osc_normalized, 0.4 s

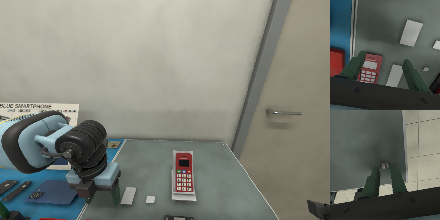R 391 -222 32, 0 0 -100, 39 -92 0, 22. L 354 279 74, 0 0 -100, 33 -95 0, 72. Base. Head 22 22. Camera 233 34 436, 86 35 -38, 37 -93 0

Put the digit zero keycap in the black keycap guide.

[0.002, 0.004, -0.017, 0.000, 0.000, 0.000, 0.61, 0.000, 0.000, 0.000, 0.000, 0.000, 0.000, -0.31, 0.000, 0.000, 0.000, 0.000, 0.000]
